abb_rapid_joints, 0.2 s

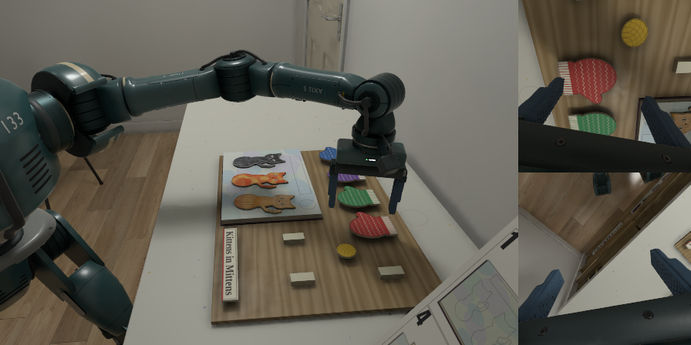R joints 156 38 -111 102 -37 104 -120, 312 -163 1134, 0 0 -100, 0 100 0, 110. L joints 99 44 -96 56 -84 95 -58, 580 383 878, -1 -1 -100, -94 -33 1, 98. Torso joints 250. Base. Camera 708 -182 1290, -45 72 -53, 86 51 -3
T_ROB_R: MoveAbsJ [156.3,38.4,-110.9,101.8,-36.5,103.6,-119.8], vmax, fine, tool0;
T_ROB_R: g_MoveTo 110.0;
T_ROB_L: MoveAbsJ [99.3,43.6,-96.0,56.1,-84.2,94.5,-58.2], vmax, fine, tool0;
T_ROB_L: g_MoveTo 97.9;
Set_torso [250.4];
Set_base [0.0,0.0,0.0];

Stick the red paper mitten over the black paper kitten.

T_ROB_L: MoveAbsJ [98.4,39.6,-96.1,48.2,-84.5,93.7,-53.1], vmax, fine, tool0;
Set_base [-0.2,-0.1,0.0];
